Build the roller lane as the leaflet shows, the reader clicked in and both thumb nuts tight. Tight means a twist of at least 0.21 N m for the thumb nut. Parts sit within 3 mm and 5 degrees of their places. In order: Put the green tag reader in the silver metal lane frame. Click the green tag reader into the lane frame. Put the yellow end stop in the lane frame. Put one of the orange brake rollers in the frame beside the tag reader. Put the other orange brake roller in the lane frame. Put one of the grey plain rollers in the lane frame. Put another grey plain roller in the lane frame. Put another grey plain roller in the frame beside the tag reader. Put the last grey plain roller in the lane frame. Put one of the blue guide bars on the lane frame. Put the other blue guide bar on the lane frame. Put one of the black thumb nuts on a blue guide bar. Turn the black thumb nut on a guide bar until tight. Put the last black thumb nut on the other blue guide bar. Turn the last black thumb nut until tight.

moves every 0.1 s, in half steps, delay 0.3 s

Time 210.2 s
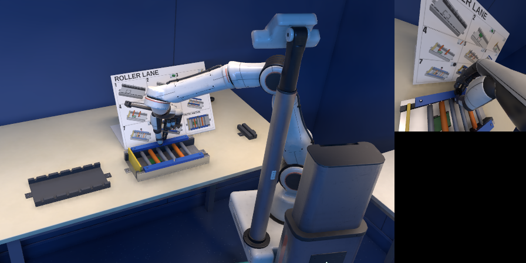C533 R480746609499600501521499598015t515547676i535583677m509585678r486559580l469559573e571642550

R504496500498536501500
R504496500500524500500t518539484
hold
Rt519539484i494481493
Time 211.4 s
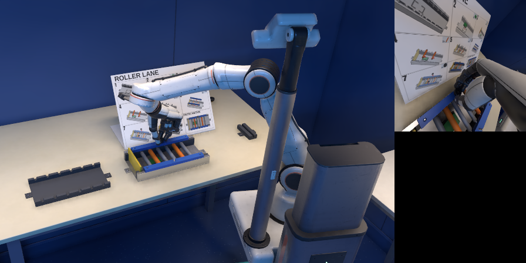C533 R480746609499600501555500584018t514546676i535584678m509586678r485561580l469560572e561647553

Rt505491500i499510500m500508500r500498506l500500504
Rt506493500i499508500m500506500r500498505l500498505
Rt505497500i499504500r500498509l502497508
Rt503501500
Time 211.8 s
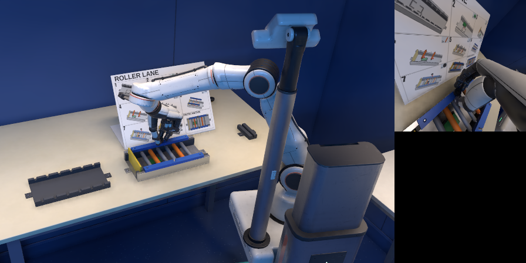C533 R480746609499600501556500583024t514543676i536587678m509589678r485561580l469559573e561647553

Rr500499507l501500504
Rr500500503l500500503
Rr500500502
Rr500500501
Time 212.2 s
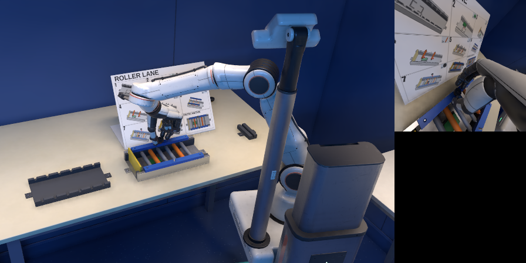C533 R480746609499600501556500583037t521537676i534595678m509595678r486558590l470556581e561647553

R503494501l501499501
R505468502
R514444507500498500500
R540448521500488500500
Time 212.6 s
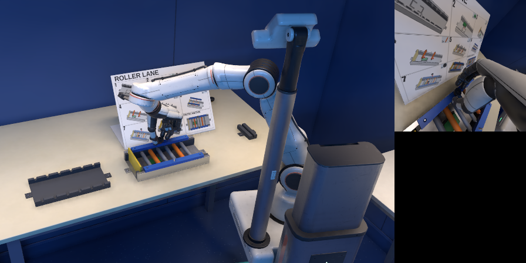C533 R480746609499600501556500583036t521538676i534595678m509595678r486557593l469556584e561647553

R568470540500480500500
R585486548500478500500
R589494548500476500500
R590498550502474499500
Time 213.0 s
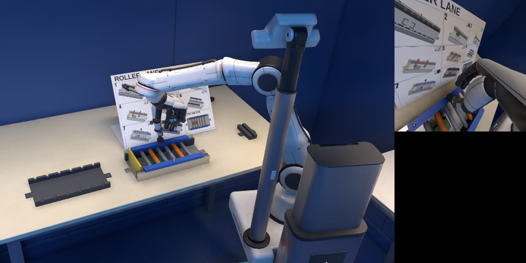C533 R486737613499600501551500586036t521538676i534595678m509595678r486557594l470555585e567644552

R591498551502476499500
R590500550502476499500
R593500551502476499500
R593498551502476499500
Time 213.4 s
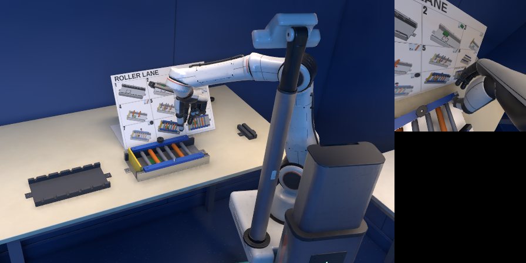C533 R506736624499600500533500594036t521538676i534595678m509595678r486557594l470555585e586638549

R591498551502476499500
R593500551504476498500
R591500551504476498500
R587500553502474499500
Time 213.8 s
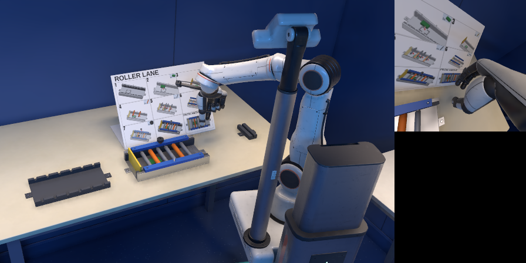C533 R523736634499600500517501599036t521538676i534595678m509595678r486557594l470555585e601636543

R583500557503474501500
R567500562503476501500
R556502567502476499500
R543504573502476499500
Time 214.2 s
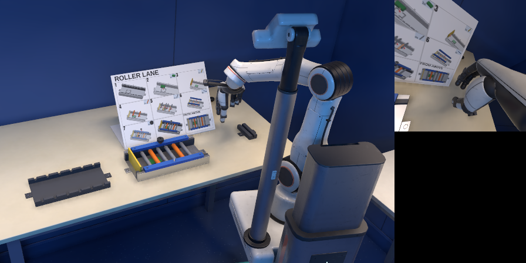C533 R542736646499600500496500600036t521538676i534595678m509595678r486557594l470555585e607637535

R530504581504476500500
R515506587504474500500
R498508593503474501500
R483510600503474501500
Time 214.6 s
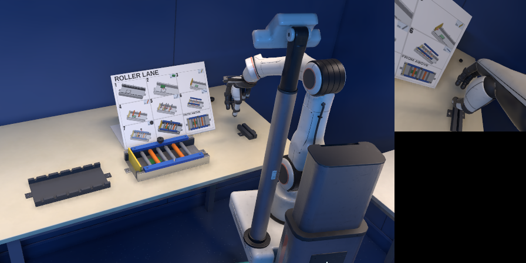C533 R555737662499600500475500597036t521538676i534595678m509595678r486557594l470555585e603636539

R469510597504476500500
R458508593503480503500
R454508593503480503500
R454510593503480503500
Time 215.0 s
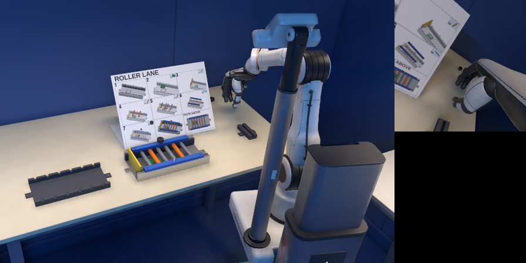C533 R555738680500600500458500591036t521538676i534595678m509595678r486557594l470555585e598638559

R453510591503480503500
R454510588503480503500
R456514583504480505500
R463522569504484505500
